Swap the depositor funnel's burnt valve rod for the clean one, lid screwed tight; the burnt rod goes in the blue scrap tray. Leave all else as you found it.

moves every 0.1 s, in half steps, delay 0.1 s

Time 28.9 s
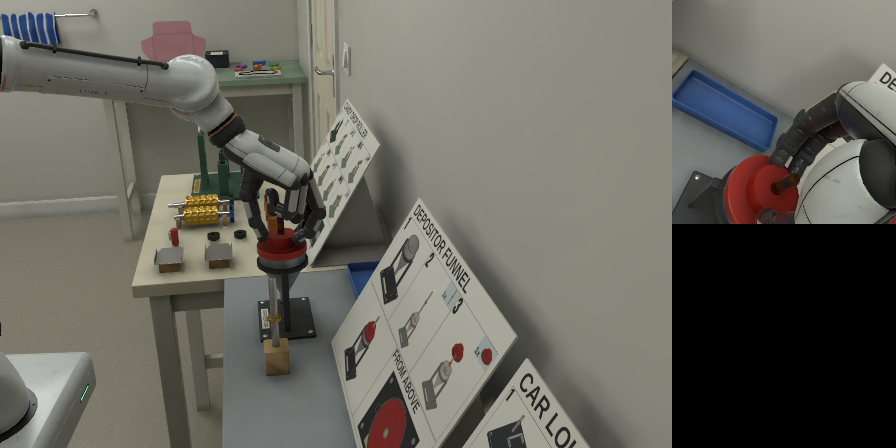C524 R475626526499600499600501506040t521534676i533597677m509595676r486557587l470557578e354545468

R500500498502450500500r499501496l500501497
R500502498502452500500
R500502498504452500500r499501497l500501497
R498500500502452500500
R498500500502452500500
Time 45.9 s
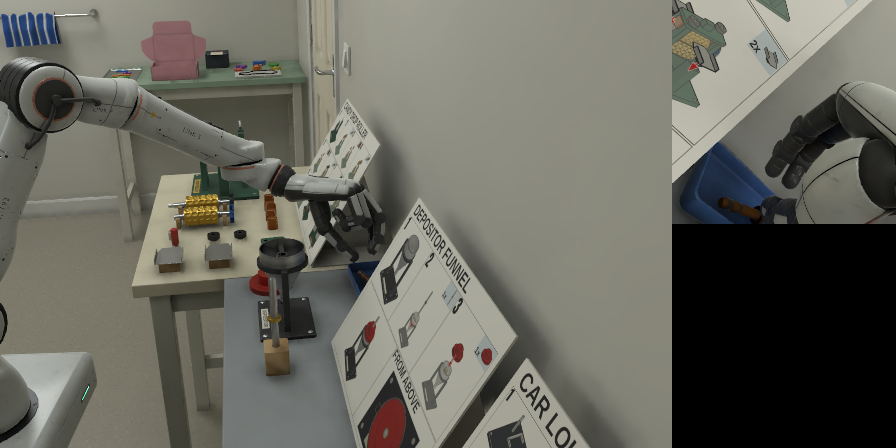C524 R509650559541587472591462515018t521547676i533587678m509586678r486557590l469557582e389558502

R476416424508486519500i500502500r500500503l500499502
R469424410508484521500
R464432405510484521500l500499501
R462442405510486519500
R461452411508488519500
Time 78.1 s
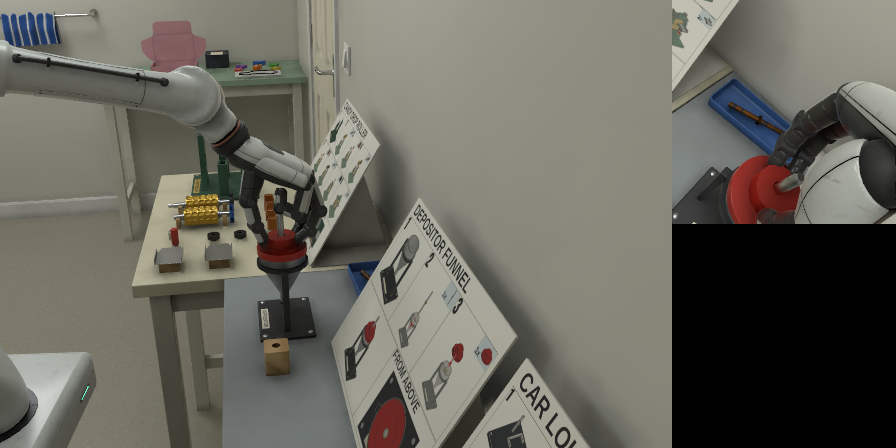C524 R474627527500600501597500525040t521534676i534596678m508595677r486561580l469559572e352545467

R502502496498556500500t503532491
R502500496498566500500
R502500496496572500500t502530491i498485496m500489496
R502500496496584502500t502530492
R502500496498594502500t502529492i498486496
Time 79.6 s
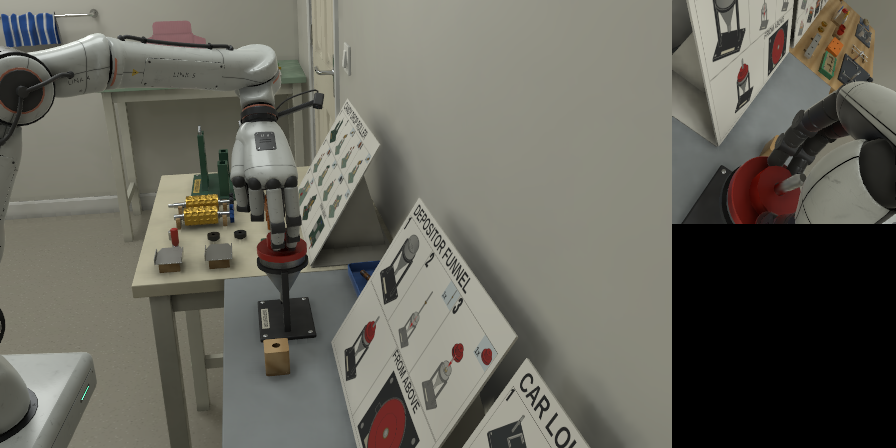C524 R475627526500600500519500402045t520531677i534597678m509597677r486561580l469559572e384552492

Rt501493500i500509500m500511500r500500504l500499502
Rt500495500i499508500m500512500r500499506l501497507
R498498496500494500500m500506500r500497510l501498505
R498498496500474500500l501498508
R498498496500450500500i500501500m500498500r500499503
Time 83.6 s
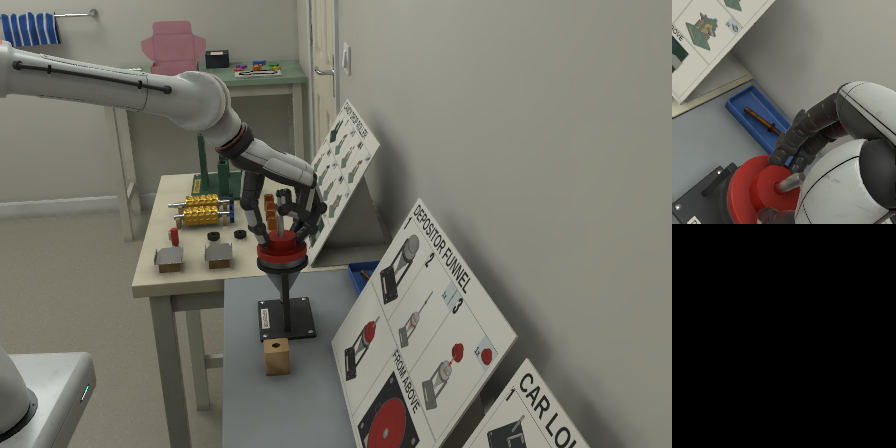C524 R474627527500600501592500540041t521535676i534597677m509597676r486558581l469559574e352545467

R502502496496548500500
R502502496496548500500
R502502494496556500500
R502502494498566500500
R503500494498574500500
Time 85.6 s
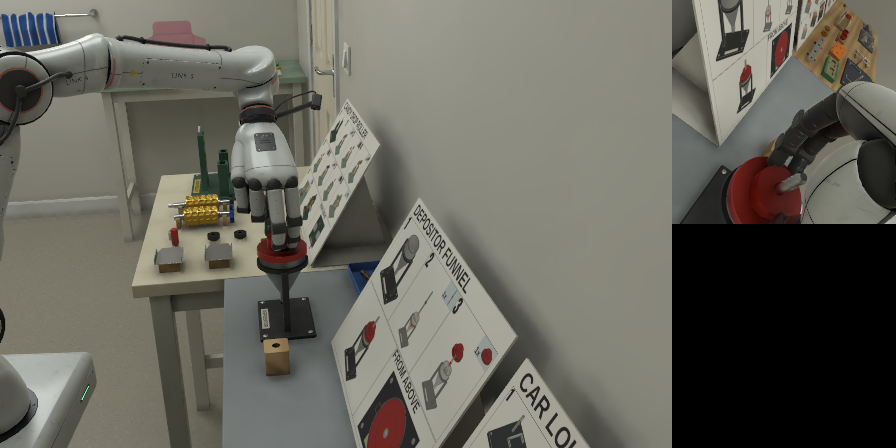C524 R475628526500600499521499402039t506536675i535596678m509597677r486561579l469560573e383552491

R498486500502500500500t501498500i500502500m500502500
R498476498502494500500t503494500i500505500m500504500r500499501l500499501
R496458494500484500500t508489501i499512500m500511500r500497504l501497504
R493444493500474500500t511489501i499511500m500512500r500496506l502496506
R483434483502460500500t510493501m500507500r500498509l501499506
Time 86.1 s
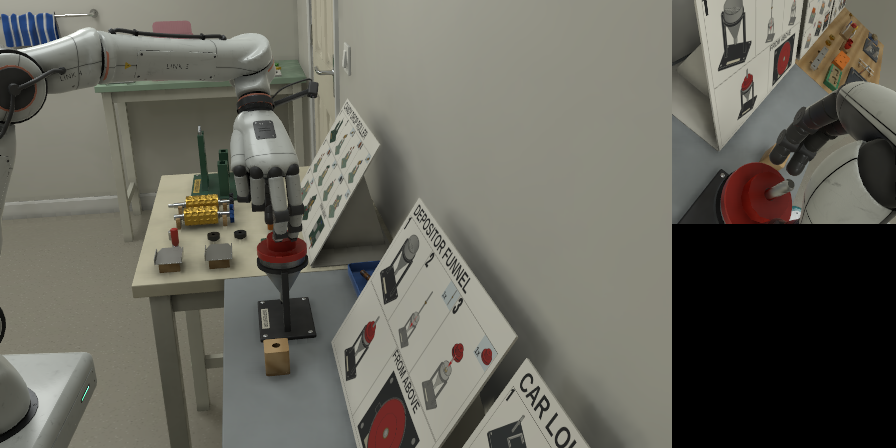C524 R475621526500600500529500404058t511527675i534606678m509606677r486559582l469557575e381551490

R473432470500448500500t507497501r500499506l501499504
R462440457500440500500
R456450449500436500500t502500501m500499501r500500503l500500502
R454458448502438498500r500500503l500500502
R454462452502440498500r500500503l500500502
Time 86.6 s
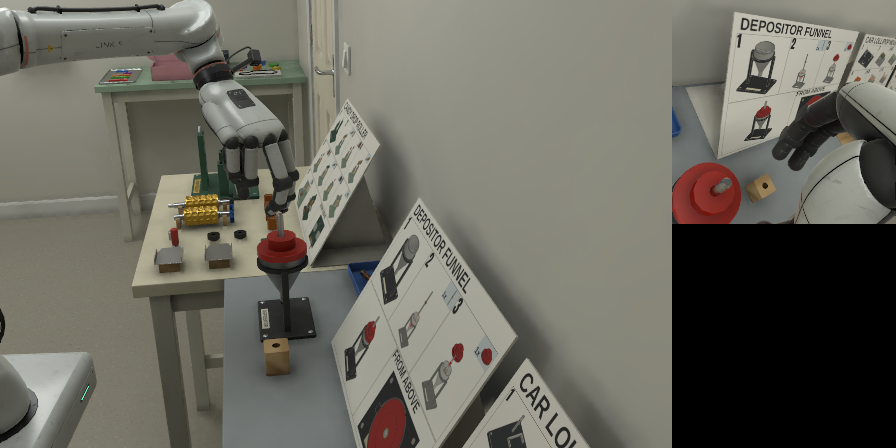C524 R466605517499600500573500432067t520522677i534610678m509610678r486557590l469556581e361545473

R463470461502452498500r500500503l501500502
R476478472500468498500l501500502
R487490485500484500500
R496496494
R500498498500500500500
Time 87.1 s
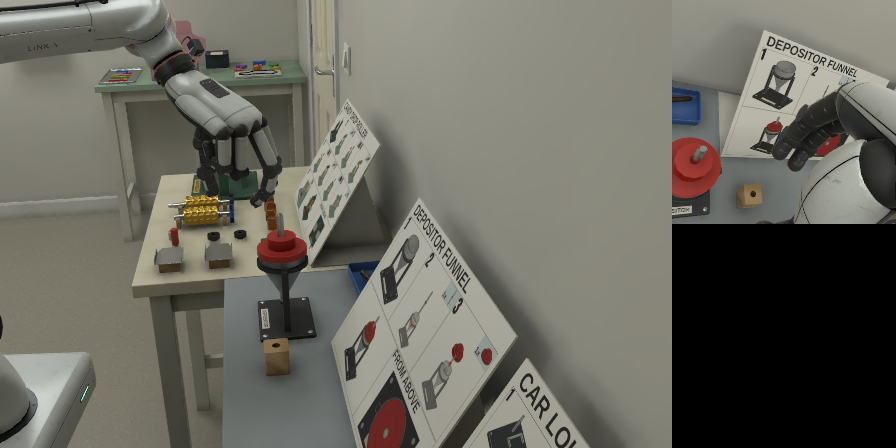C524 R459599509500600500592500460066t521522677i534610678m509610678r486557594l470556584e342546459

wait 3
R500500498
hold
hold
R500500500
hold
R500500498
hold
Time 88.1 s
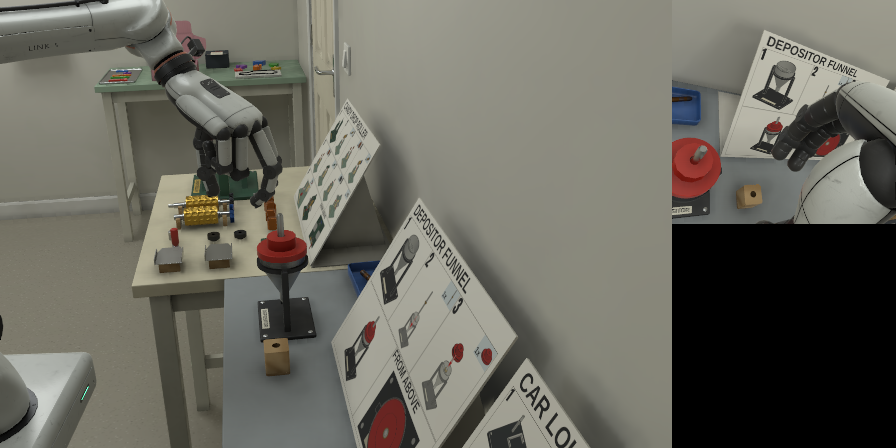C524 R459600510500600500591500459066t521522677i534610678m509610678r486557594l470556584e342546459

hold
hold
hold
hold
hold
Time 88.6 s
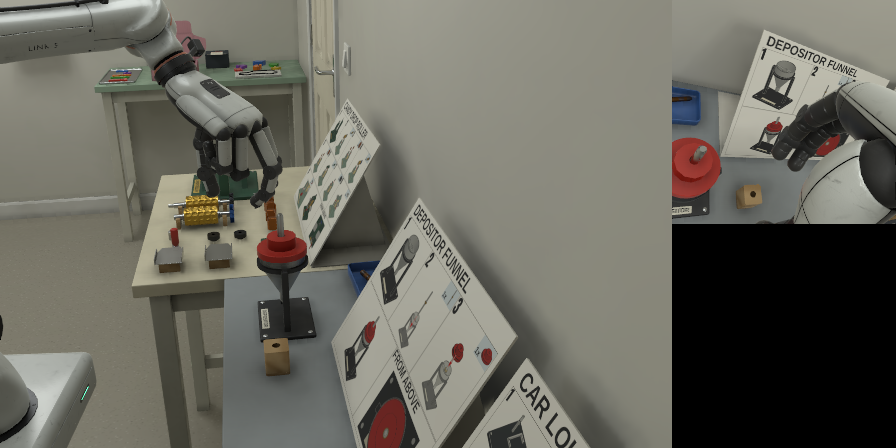C524 R459600509500600500591500459066t521522677i534610678m509610678r486557594l470556584e342546459

hold
hold
hold
hold
hold
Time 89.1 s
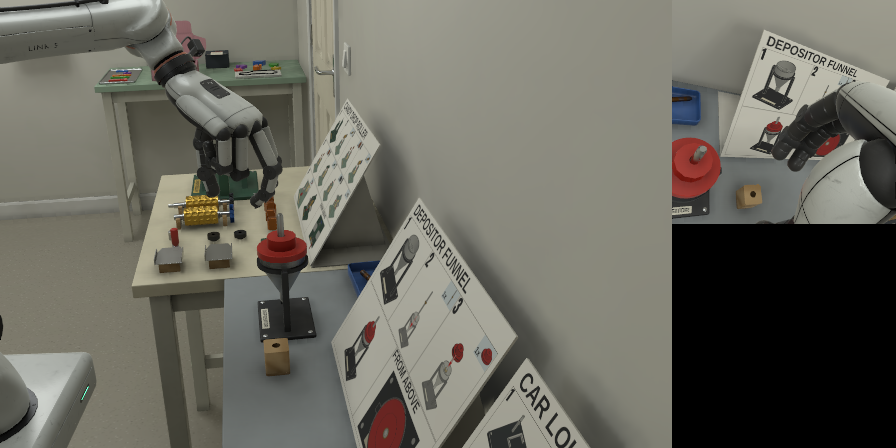C524 R459600509500600500591500459066t521522677i534610678m509610678r486557594l470556584e342546459

done
